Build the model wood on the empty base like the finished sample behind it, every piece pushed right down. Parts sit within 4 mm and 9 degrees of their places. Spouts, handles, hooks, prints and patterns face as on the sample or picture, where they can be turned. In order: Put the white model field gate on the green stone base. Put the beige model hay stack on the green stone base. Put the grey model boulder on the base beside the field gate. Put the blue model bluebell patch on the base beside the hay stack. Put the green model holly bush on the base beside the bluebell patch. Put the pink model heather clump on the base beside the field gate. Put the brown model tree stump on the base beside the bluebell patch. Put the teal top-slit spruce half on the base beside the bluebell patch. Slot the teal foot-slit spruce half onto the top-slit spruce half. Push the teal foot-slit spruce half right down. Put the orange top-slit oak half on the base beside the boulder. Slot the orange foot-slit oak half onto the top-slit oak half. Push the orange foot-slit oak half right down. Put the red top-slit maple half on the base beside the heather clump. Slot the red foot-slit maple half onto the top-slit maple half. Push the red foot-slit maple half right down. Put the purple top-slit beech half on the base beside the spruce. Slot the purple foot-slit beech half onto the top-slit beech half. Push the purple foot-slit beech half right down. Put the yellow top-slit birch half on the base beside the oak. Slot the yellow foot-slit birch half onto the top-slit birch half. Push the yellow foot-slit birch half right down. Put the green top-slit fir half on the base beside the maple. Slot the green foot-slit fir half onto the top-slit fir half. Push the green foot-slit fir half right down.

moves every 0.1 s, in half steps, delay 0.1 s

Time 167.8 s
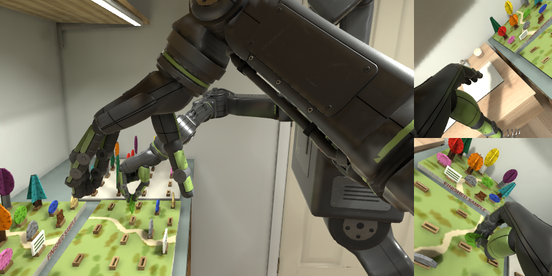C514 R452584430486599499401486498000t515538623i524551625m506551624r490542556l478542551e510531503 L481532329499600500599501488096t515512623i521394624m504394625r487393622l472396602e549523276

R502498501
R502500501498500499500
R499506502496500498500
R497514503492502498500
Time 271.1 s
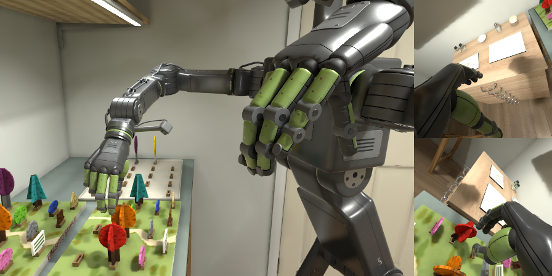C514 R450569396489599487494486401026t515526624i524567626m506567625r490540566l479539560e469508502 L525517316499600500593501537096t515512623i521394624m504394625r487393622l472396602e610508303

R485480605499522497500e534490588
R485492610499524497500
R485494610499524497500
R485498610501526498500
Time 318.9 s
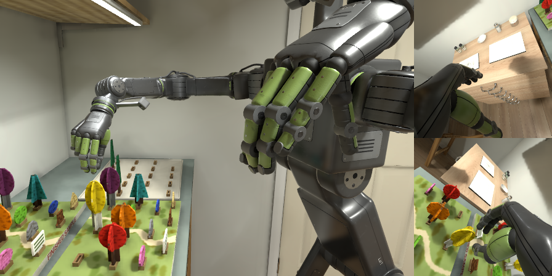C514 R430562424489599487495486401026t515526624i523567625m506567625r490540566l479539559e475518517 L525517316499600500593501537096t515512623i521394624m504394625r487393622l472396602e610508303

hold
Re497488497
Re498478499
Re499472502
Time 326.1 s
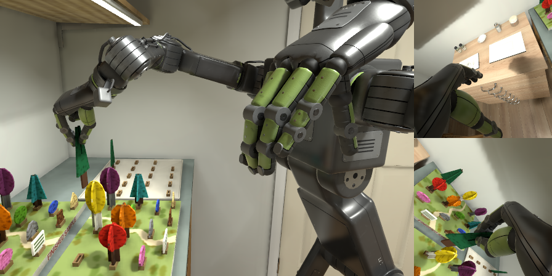C514 R432542397487590541401487496000t515541623i523553626m506553624r490542556l478542551e472494455 L525517316499600500593501537096t515512623i521394624m504394625r487393622l472396602e610508303

R505580441499502502500e519550430
R505588460e513568449
R503588475497500501500e506582468
R501572489e502574486
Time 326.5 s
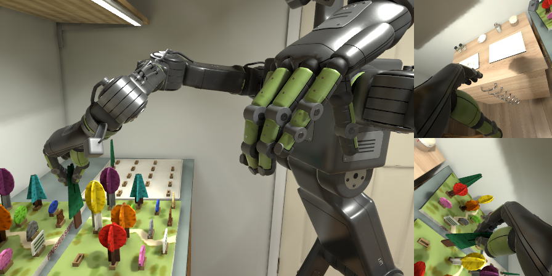C514 R433560387487590541401487497000t515541623i523553626m506553624r490542556l478542551e475507444 L525517316499600500593501537096t515512623i521394624m504394625r487393622l472396602e610508303

R501550498e503554493
R503524503e502530496
hold
hold
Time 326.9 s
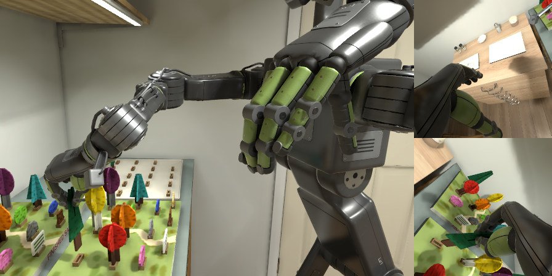C514 R433567386486591540401486497000t515541623i523553626m506553624r490542556l478542551e475515444 L525517316499600500593501537096t515512623i521394624m504394625r487393622l472396602e610508303

hold
R501498503
Rt507537478i494476487r500501500
R500502504498496499500
R502510505493486501500
R504514506491484500500
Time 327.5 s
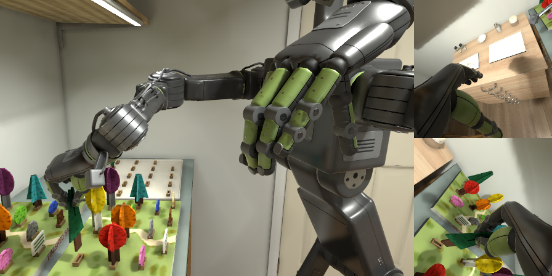C514 R432568386486591539401486495000t515541623i523552626m506553624r490543556l478542551e474515446 L525517316499600500593501537096t515512623i521394624m504394625r487393622l472396602e610508303

R503514508
R500512504497498501500
R502510501
R502508501
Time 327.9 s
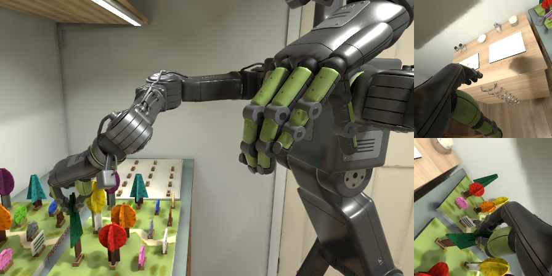C514 R432571387483592535402485490000t515541623i523552626m506553624r490543556l478542551e473517449 L525517316499600500593501537096t515512623i521394624m504394625r487393622l472396602e610508303

R501508503
R503510503
R503512503
R503516503
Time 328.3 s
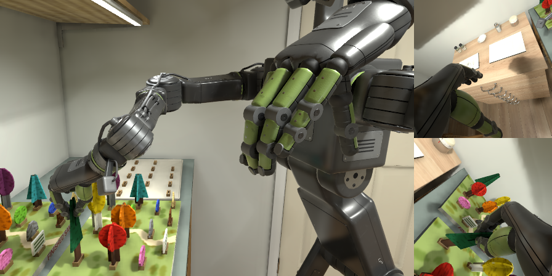C514 R433573387482592535402485490000t515541623i523552626m506553624r490543556l478542551e473518448 L525517316499600500593501537096t515512623i521394624m504394625r487393622l472396602e610508303

R503524503
R503526503
hold
hold
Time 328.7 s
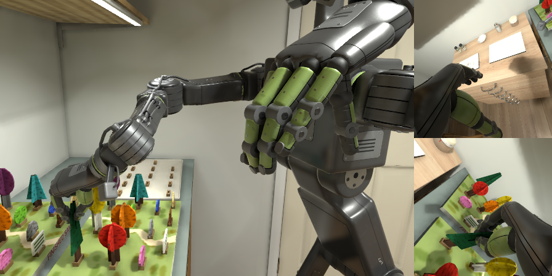C514 R433575386482592535402484490000t515541623i523553626m506553624r490543556l478542551e473519448 L525517316499600500593501537096t515512623i521394624m504394625r487393622l472396602e610508303

hold
R502506505t506529486i495481491m499486493
R500500504t502510497i499493498m500495498
R500498504t500499500i500501500m501501500
R502494505t500497500i499503500m502503500
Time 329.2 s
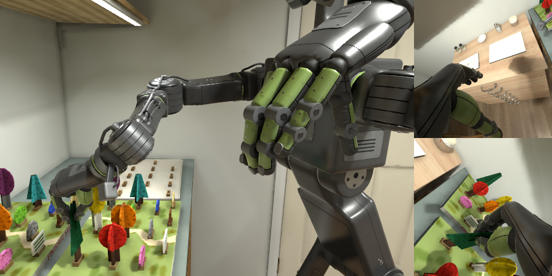C514 R432575386482592535402485489000t515539624i525553626m505553625r490543556l478542551e473519448 L525517316499600500593501537096t515512623i521394624m504394625r487393622l472396602e610508303

R502478505t499496499i500506500m500505499
R502456505t500487500i500515500m500514500r500499502l500498504
R502436505t500487500i499513499m500512500r500498506l500499503
R500428513t500492501i499508499m500508501r500499504l501498506e492458512
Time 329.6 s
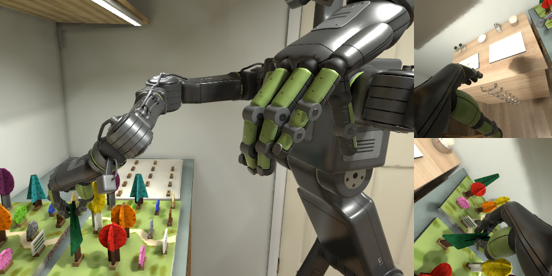C514 R433569387483592535402485489017t515531624i524563626m506563624r490542557l478541553e472515449 L525517316499600500593501537096t515512623i521394624m504394625r487393622l472396602e610508303

R494438541498500499500l500500503e484462539
R487458571496500498500r500498504l500500503e476472571
R483478595494500499500l500500502
R482488606494500499500
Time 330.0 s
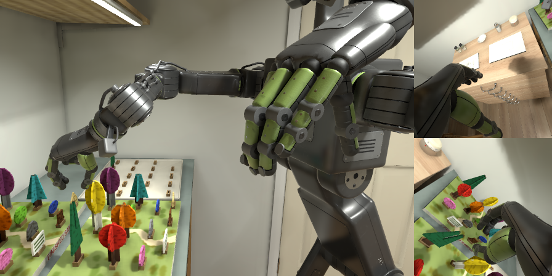C514 R431558397483593533402486490026t515526624i523568625m506567625r490540563l478540557e468509464 L525517316499600500593501537096t515512623i521394624m504394625r487393622l472396602e610508303

R480496610494500499500r500500502
R482498606495500497500l501500501e495500606
R482498606495500497500r500501501e504496607
R482498606494500499500r500501501e513498611
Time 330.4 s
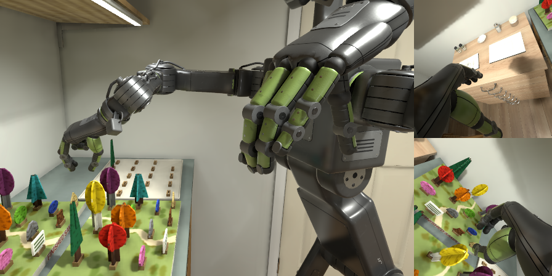C514 R427558419483594528402486490026t515526624i523568625m506567625r490540565l479540558e466509488 L525517316499600500593501537096t515512623i521394624m504394625r487393622l472396602e610508303

R480498610494502499500l500499501e521500613
R480498610492502498500e528502603
R481496608492500498500
R481500608492500498500
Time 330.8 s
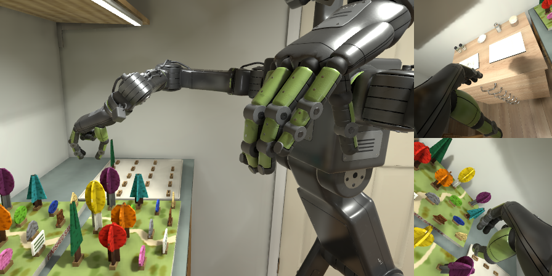C514 R422557442484596523401486491026t515526624i523568625m506567625r490540566l479539560e472509511 L525517316499600500593501537096t515512623i521394624m504394625r487393622l472396602e610508303

R481498608492500498500
R481498608494500499500
R482498606494500499500
R480498605491500500500
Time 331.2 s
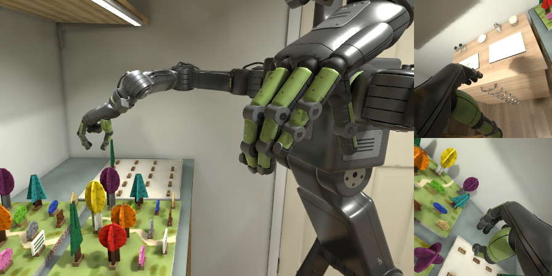C514 R418558465485597518401486492026t515526624i523568625m506567625r490540566l479539560e484511531 L525517316499600500593501537096t515512623i521394624m504394625r487393622l472396602e610508303

R479498607491500500500
R482498606492500498500
R482498606492500498500
R482498606491500500500
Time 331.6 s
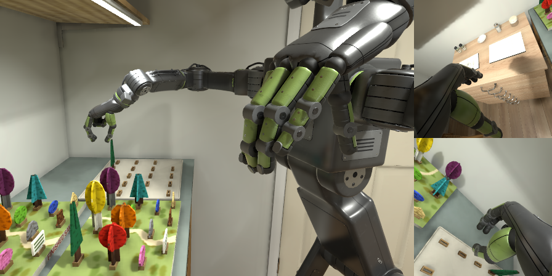C514 R414558488485598512401486492026t515526624i523568625m506567625r490540566l479539560e497512543 L525517316499600500593501537096t515512623i521394624m504394625r487393622l472396602e610508303

R480496605493500501500
R480496605494500499500
R482498606494502499500
R482500606493502501500
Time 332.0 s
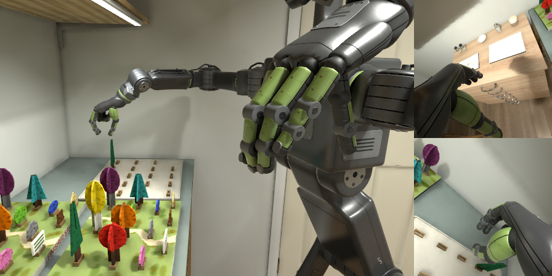C514 R410557511486599507401487493026t515526624i523568625m506567625r490540566l479539560e507512550 L525517316499600500593501537096t515512623i521394624m504394625r487393622l472396602e610508303

R480504605493500501500
R481510604494500499500
R483524595494500499500
R487540582496500500500
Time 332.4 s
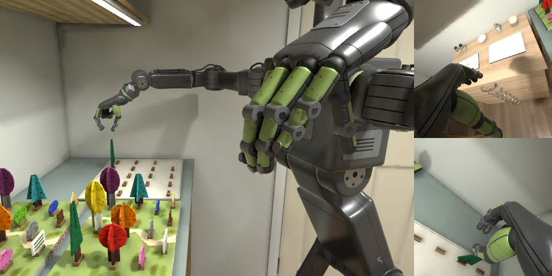C514 R405559533486599502401487494026t515526624i523568625m506567625r490540566l479539560e510512551 L525517316499600500593501537096t515512623i521394624m504394625r487393622l472396602e610508303

R493544549497500501500
R499538522
R500522504
R503506499500500500500
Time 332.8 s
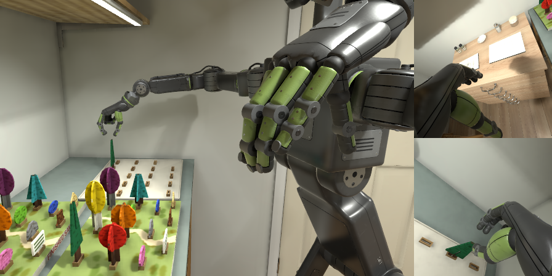C514 R404569543486599499401486494026t515526624i523568625m506567625r490540566l479539560e508513551 L525517316499600500593501537096t515512623i521394624m504394625r487393622l472396602e610508303

hold
hold
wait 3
R502496496
hold
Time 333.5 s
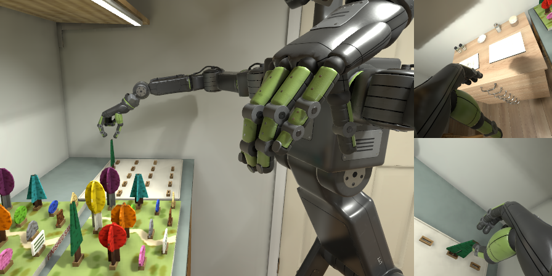C514 R404569542486599499401486494026t515526624i523568625m506567625r490540566l479539560e508513551 L525517316499600500593501537096t515512623i521394624m504394625r487393622l472396602e610508303

hold
hold
R505512503t500505500i500496500m500495500
R510528507
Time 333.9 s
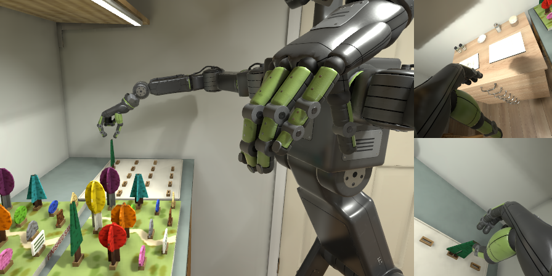C514 R404569542486599499401486494026t515526624i523567625m506567625r490540566l479539560e508513551 L525517316499600500593501537096t515512623i521394624m504394625r487393622l472396602e610508303

R508536506t500505500i500496500m500495500
R504532502t500504500i500496500m500495500
R503524499t500504500i500496500m500495500
R503514499t500504500i500496500m500495500
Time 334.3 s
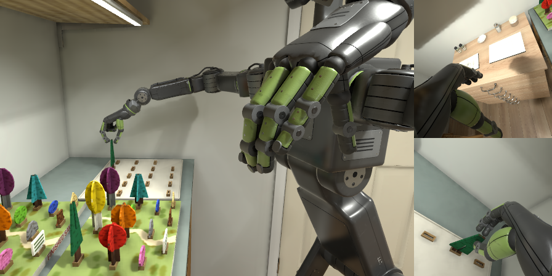C514 R405577543486599499401486494014t515532624i523562625m506561625r490540566l479539560e508514550 L525517316499600500593501537096t515512623i521394624m504394625r487393622l472396602e610508303

Rt500505500i500495500m500495500
R503500499t500505500i500495500m500495500
Rt500505500i500495500m500495500
Rt500505500i500495500m500495500
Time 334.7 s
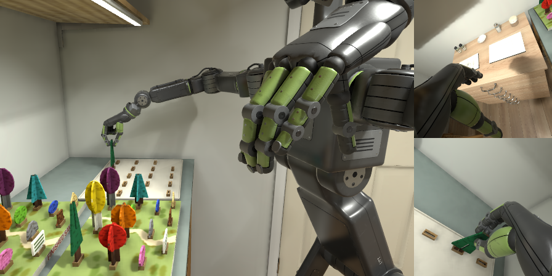C514 R405578543486599499401486494003t515537625i523556625m506555626r490540566l479539560e508514550 L525517316499600500593501537096t515512623i521394624m504394625r487393622l472396602e610508303

Rt500500499i500495500m500500499
R503494499t501509497i499496499m500495498
R503480499t503526489i498490495m499488493r500500497l500501498
R501460498499498502500t505539479i496484491m498481489l501500497
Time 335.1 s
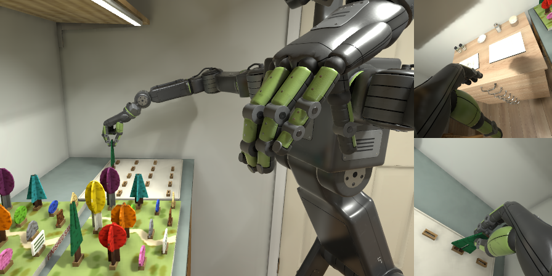C514 R405578543487599500401487494000t515538625i523553626m507553626r490540566l479539560e508514550 L525517316499600500593501537096t515512623i521394624m504394625r487393622l472396602e610508303

R503434495500492500500t506541475i496481489m498480487r500500497l501501497
R504412486500486500500t506540476m497479487r500500497l501501497
R507400470500480500500t506539477i497479490r500500497
R512400455500476500500i497478489r500500497l500500498
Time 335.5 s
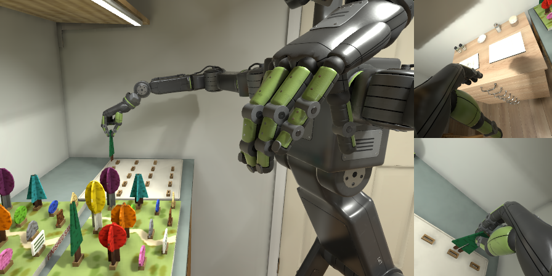C514 R405563541486599498402486487000t515541624i521555625m506553625r490540562l479540556e510512551 L525517316499600500593501537096t515512623i521394624m504394625r487393622l472396602e610508303

R515408439500474500500t505538477r500500497l500500498
R516418426500474500500
R518430414500474500500i495479490r500501497l500501498
R519442405500472500500
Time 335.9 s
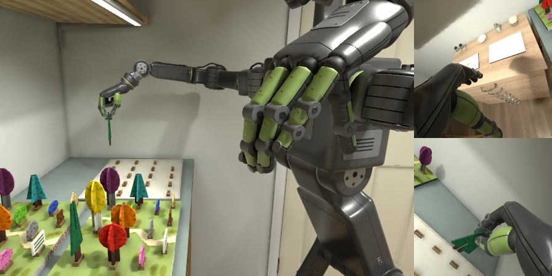C514 R408544527487599496406486469000t516541624i524554625m507553625r490540559l479540553e509511551 L525517316499600500593501537096t515512623i521394624m504394625r487393622l472396602e610508303

R520452399500472500500
R521460397500472500500r499501499l500501498
R522468395498470499500
R522474394498470499500e468492479
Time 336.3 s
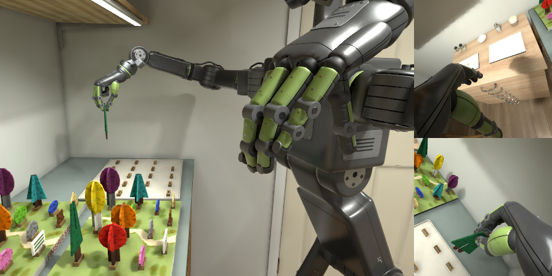C514 R412535505488599494414486450000t516541624i524554625m507553625r490542557l478541551e504510548 L525517316499600500593501537096t515512623i521394624m504394625r487393622l472396602e610508303

R521480393500470500500r500501499e463492474
R522486394500470500500e462494472
R522492394501470498500e460496468
R523490392498470499500e459496466
